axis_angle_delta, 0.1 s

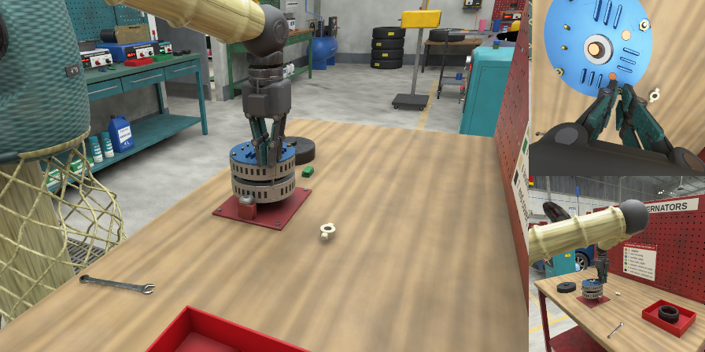R 740 -272 149, 1 0 -100, 95 -32 1, 9. Camera 802 -954 424, -10 90 -42, 100 9 -4

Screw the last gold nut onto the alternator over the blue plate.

position: -0.4 0.2 0.1; rotation: 0.00 0.00 -1.00 25.0; gripper: 0.6
